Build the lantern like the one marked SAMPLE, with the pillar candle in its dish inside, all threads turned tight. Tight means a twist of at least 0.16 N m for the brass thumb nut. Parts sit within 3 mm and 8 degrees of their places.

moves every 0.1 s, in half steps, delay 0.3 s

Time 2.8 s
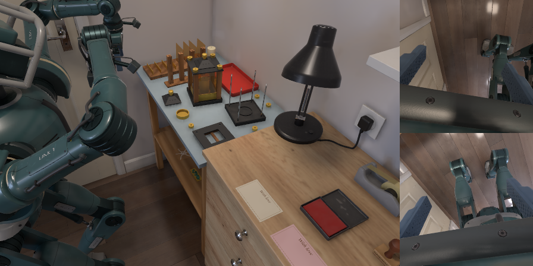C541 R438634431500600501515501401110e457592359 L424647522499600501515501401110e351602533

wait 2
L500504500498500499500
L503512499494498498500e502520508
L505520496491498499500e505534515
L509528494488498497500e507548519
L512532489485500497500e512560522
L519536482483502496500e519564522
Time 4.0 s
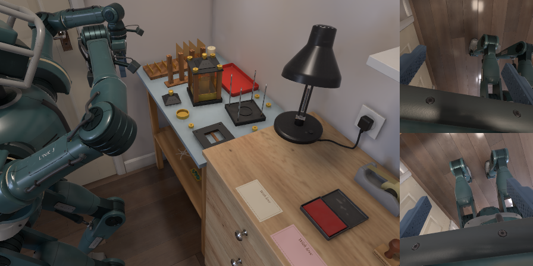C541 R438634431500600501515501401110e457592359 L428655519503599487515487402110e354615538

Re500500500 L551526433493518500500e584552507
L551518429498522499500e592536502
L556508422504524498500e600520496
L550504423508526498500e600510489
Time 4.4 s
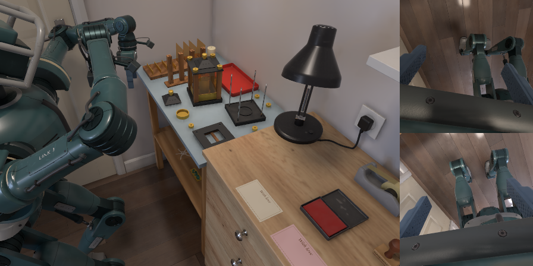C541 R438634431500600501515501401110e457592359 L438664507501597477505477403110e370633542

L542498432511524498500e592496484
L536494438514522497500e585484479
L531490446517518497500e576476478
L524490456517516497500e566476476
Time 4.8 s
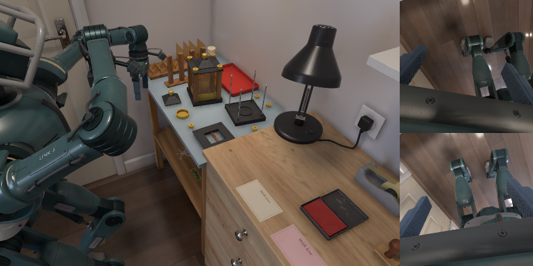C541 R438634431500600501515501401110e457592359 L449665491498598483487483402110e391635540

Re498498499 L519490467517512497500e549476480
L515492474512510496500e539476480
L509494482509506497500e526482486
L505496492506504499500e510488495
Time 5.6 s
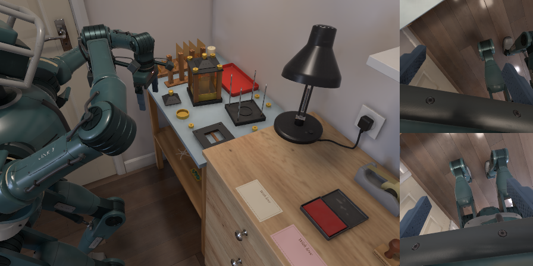C541 R438634431500600501515501401110e457592359 L456662479500600500472500404110e408627534

R503504488
R507508471
R514514445
R520520425
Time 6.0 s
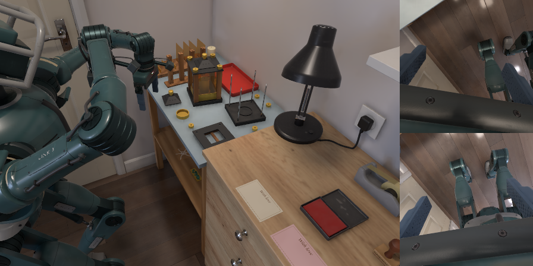C541 R438634430500600501515501401110e457592358 L456662479500600500472500404110e408627534

R526526409
R526528402
R525528397
R523528398e483534394
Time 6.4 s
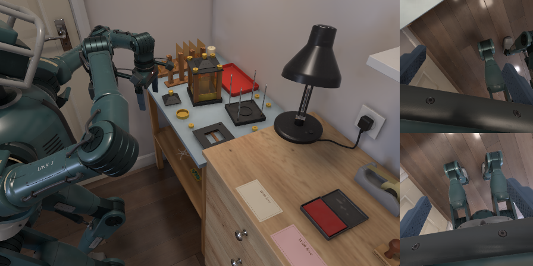C541 R442638416500600501515501401110e460597344 L456662479500600500472500404110e408627534

R522528397e474534394
R517528397e466540399
R515528397e457544398
R513528396e446546400
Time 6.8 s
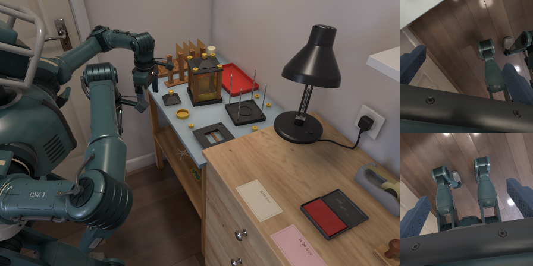C541 R447644394500600501515501401110e457605321 L456661479500600500472500404110e408627534

R510528397e435544405
R506528396e425544410
R503526397497500501500e416540416 L500500500
R501526396
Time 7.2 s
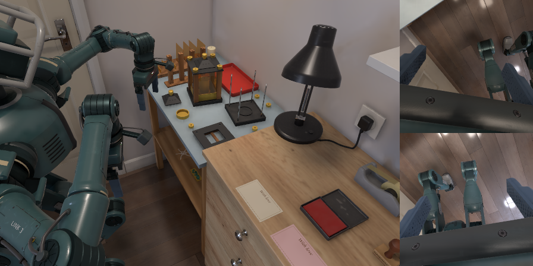C541 R450650372500600501515501401110e446614299 L456662479500600500472500404110e408627534

R498528396
R496528397
R497526402
R499522411
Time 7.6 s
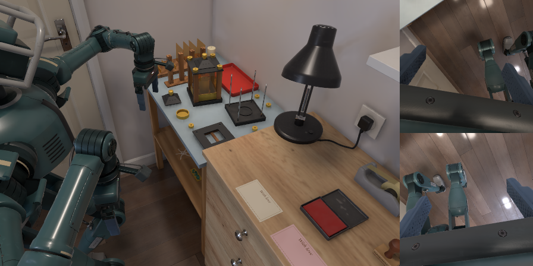C541 R450656351500600501515501401110e426623283 L456662479500600500472500404110e408627534

R499516432
R499510458
R500506481
hold
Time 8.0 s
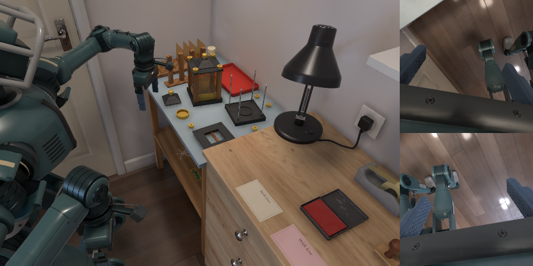C541 R449661332500600500515501401110e407629275 L456662479500600500472500404110e408627534

hold
hold
R500496500 L500496500
R500486500e502488501 L500486500e500488500
R500472500e500472500 L500472500e500474500
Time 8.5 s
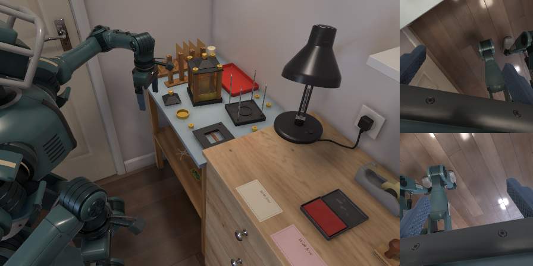C541 R449662330500600500515500401110e404630275 L456662479500600500472500404110e408627534

R499458502e502460501 L500458500e500460500
R499448502e504456501 L500448500e501456498
R500450500e504456501 L500452500e500456500
R500458500e500458500 L500458500e500458500
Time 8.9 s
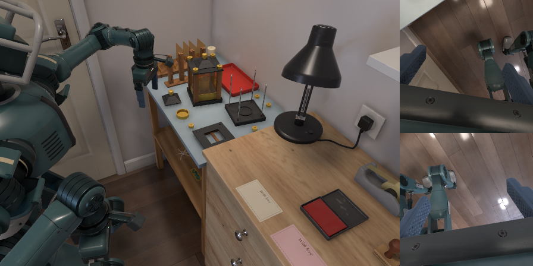C541 R449656330500600500515500401110e404625275 L456656479500600500472500404110e408622534

R500458500e500458500 L500458500e500458500
R500458500e500458500 L500456500e500458500
R500458500e500458500 L500460500e499458502
R500458500e500458500 L500460500e499458502
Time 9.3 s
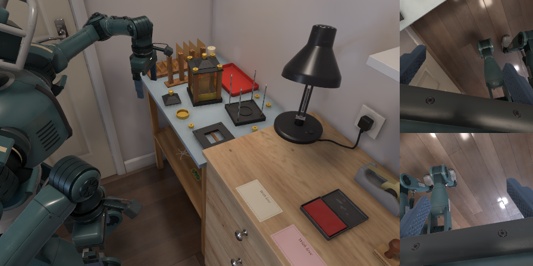C541 R449646330500600500515500401110e405616275 L456646479500600500472500404110e409613533

R500460500e500458500 L500460500e499460502
R500460500e500458500 L500458500e500458500
R500462500e500458500 L500462500e499460502
R500470500e496460499 L500470500e497462501
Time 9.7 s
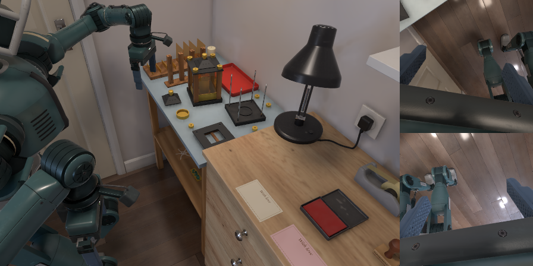C541 R449637330500600500515500401110e405607275 L456637479500600500472500404110e409604533

R500484500e496474499 L500484500e498476503
hold
L500500500
hold
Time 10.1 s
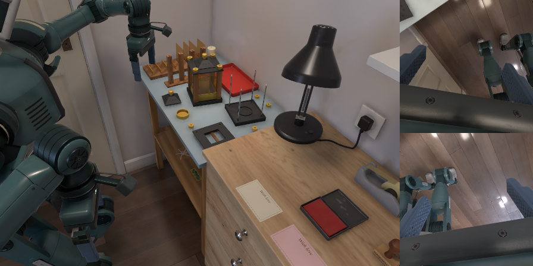C541 R449631330500600500515500401110e404600275 L456631479500600500472500404110e408597534

hold
hold
B501501499
B503505498
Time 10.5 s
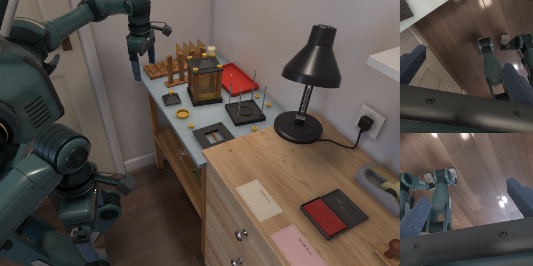C541 R449631330500600500515500401110e404600275 L456631479500600500472500404110e408597534

B505510496
B508515494
B510519491
B513522489
B515526488
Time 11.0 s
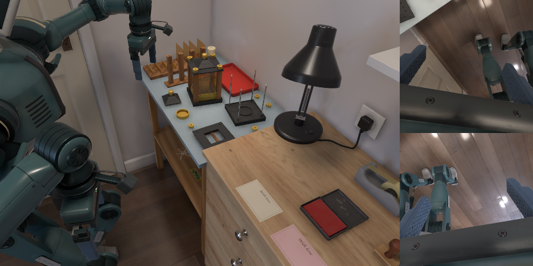C541 R450631332500600500514500401110e404600278 L458631481500600500471500404110e411597537

B517530487
B518533485
B520535484
B521536483
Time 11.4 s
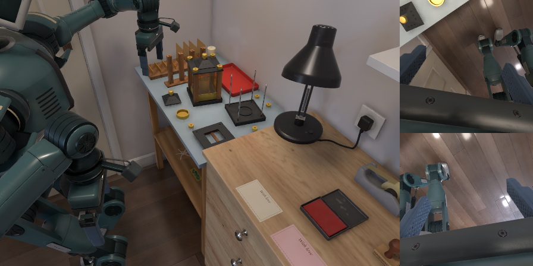C541 R451631340500600500511500401110e404600289 L464631489500600500468500405110e420597547

B522538482
B522538482
B522539482
B522539482
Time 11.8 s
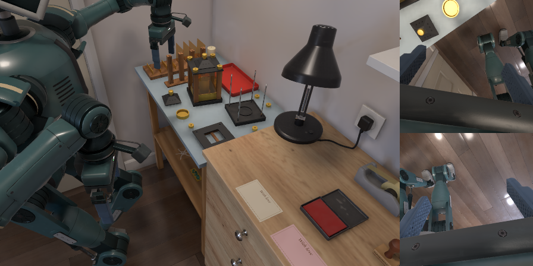C541 R454631352500600500506500400110e405600303 L474631500500600500464500407110e433597560

B521538483
B520536484
B519534484
B518531485
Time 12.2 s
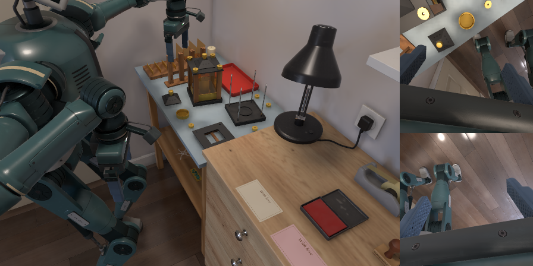C541 R458631365500600500501500400110e406600319 L486631512500600500459500409110e448597574

B516528487
B514525489
B512522490
B510517492
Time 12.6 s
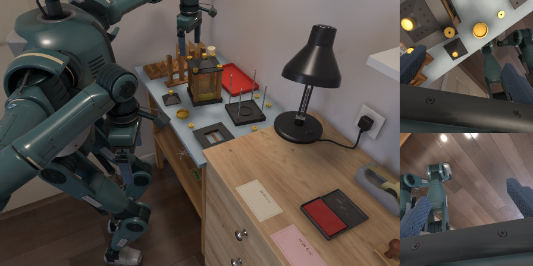C541 R462631376500600500496500400110e408600332 L496631522500600500455500411110e461597585

B507513494
B505508496
hold
hold
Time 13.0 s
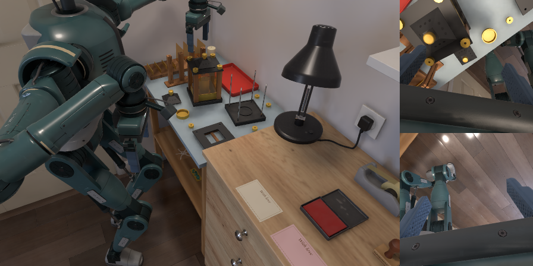C541 R465631383500600500494500400110e409600339 L503631528500600500452500412110e468597591

hold
hold
hold
hold
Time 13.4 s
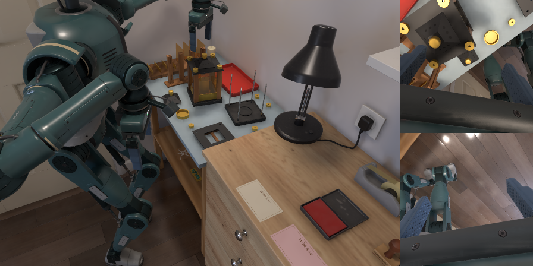C541 R465631384500600500493500400110e409600340 L504631528500600500452500412110e469597591

hold
L493508493500500500460
L482520484500502500460
L464540467500504500460
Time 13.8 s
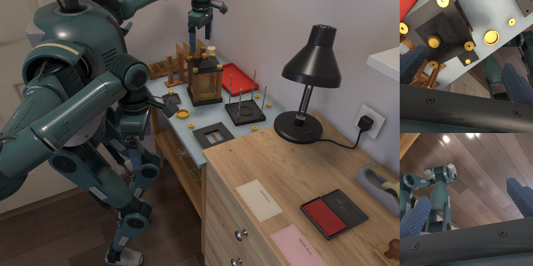C541 R465631384500600500493500400110e409600340 L504631528500600500452500412110e469597591

L450554456500506500500
L441566447500506500500
L438568445500506500500
L441560447499506502500
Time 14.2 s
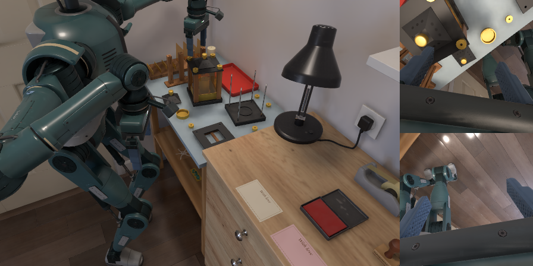C541 R465631384500600500493500400110e409600340 L497638522500600500450500414080e470599590

L448552452499506502500
L463546466
L479546481500502500500
L493566493
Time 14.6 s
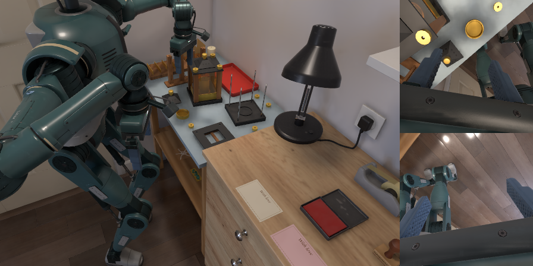C541 R465631384500600500493500400110e409600340 L485651511500600500446500416067e476605585

L499590497e494538501
L500606500
L500608500
L500606500
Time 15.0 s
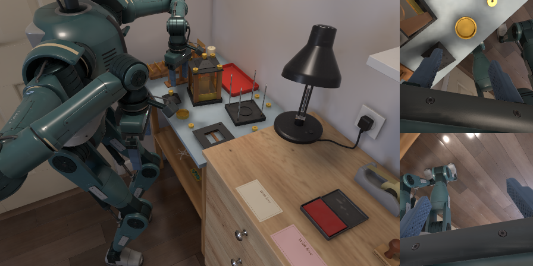C541 R465631384500600500493500400110e409600340 L483665509500600500445500417067e477612583

L500596500
L500572500
L500544500
L500520500
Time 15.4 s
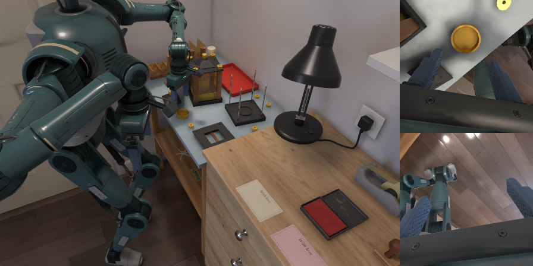C541 R465631384500600500493500400110e409600340 L483687508500600500445500417067e475622582

hold
hold
hold
L506506499
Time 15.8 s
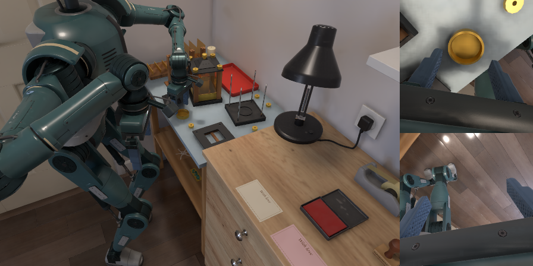C541 R465631384500600500493500400110e409600340 L482693509500600500444500417067e474625582

L509516497
L510526495
L508530498
L504528501e501508496
L500522500e502502497
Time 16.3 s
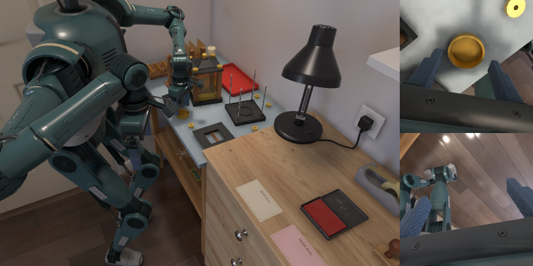C541 R465631384500600500493500400110e409600340 L484696508500600500445500417067e474626581

L500512500
hold
hold
L500500500500500500482
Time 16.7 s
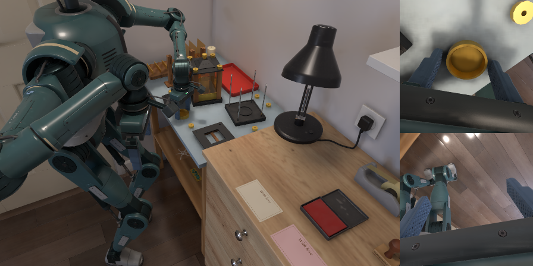C541 R465631384500600500493500400110e409600340 L484701508500600500444500417067e475627580

hold
hold
hold
hold
L500500500500500500492
